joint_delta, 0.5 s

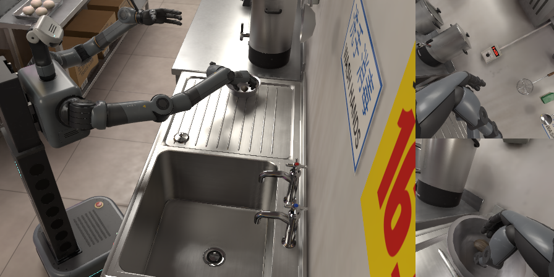R joints 72 31 -37 33 -142 39 -139, 874 -196 926, 39 16 -91, 88 -35 32, 45, tips 17 15 124, 26 76 125, 6 76 125, -15 76 121. L joints 51 44 -16 94 -80 36 -109, 597 11 1270, -7 -98 17, -99 9 9, 96, tips 17 13 122, 29 -106 124, 6 -107 125, -18 -107 121. Torso joints 563. Camera -259 -1500 2089, 43 62 -66, 82 -58 0

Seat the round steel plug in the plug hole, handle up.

R481612482717497637593498t500502500i500499500m500500500r500500500
